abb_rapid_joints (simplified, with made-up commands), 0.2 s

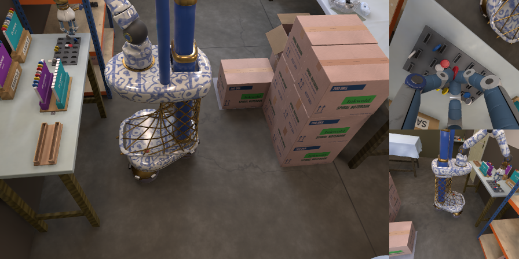R joints 39 35 -1 102 0 44 -136, 424 -301 869, 0 0 -100, -11 99 0, 0, tips 0 -8 145, 5 5 144, -6 6 145. Torso joints 513. Base. Camera -14 1177 1915, -12 -58 -80, -99 13 6
MoveAbsJ [39.0,34.8,-0.7,101.6,0.3,43.6,-135.9], v10, fine, tool0;
g_MoveTo 0.0;
Set_thumb [0.0,-8.1,144.9];
Set_index [4.5,5.1,143.6];
Set_middle [-6.3,5.6,144.7];
Set_torso [512.9];
Set_base [0.0,0.0,0.0];

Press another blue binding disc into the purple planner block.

MoveAbsJ [33.7,29.1,-0.1,108.1,0.2,43.1,-129.5], v300, fine, tool0;
g_MoveTo 36.4;
Set_thumb [0.0,20.3,123.2];
Set_index [-23.5,-15.9,115.6];
Set_middle [24.7,-17.3,112.7];
Set_base [-0.3,-0.1,0.0];
